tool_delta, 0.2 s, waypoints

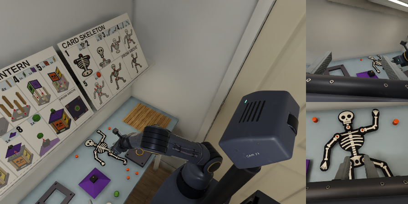R -144 1001 604, -55 78 29, 46 0 89, 30. L -214 807 203, -52 7 85, 85 -6 52, 110. Base. Camera 1053, 7 70 71, 100 -10 0

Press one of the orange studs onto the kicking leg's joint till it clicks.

R533535510500498498500 L501500500500500500500 B500500500
